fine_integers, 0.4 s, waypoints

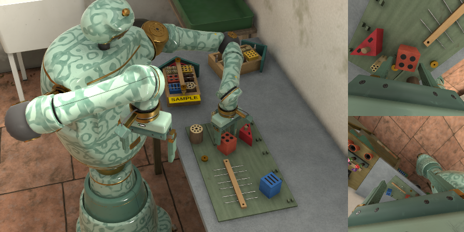R 441 -261 456, -1 0 -100, -96 -26 1, 110. L 388 238 69, 0 0 -100, -24 -97 0, 68. Base. Camera 953 -845 1262, -44 60 -67, 81 58 -2
44054,-26121,45588,24965,-19036,-99,11000,38780,23757,6917,-31150,3739,54,6801,0,0,0

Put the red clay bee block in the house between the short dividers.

44007,-26133,45623,24965,-19034,-98,11000,38779,23769,6942,-31149,3735,49,4501,12,-16,-3
